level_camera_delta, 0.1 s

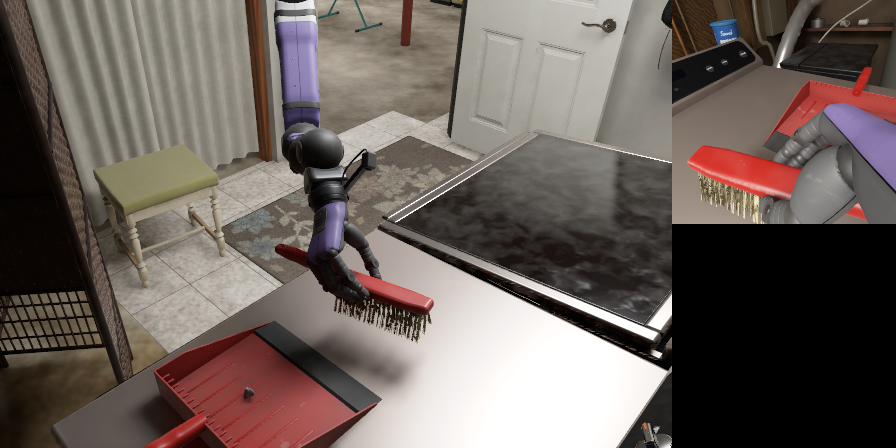R 44 571 661, 59 72 -35, -51 0 -86, 31, tips 15 22 122, 21 68 123, 4 68 123, -13 63 119, -27 67 108. Base. Camera 669, 0 57 82, 100 0 0

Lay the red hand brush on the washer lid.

R546500529499497500485t501516496i500490498m500494498r500499500l500500500 B500500500
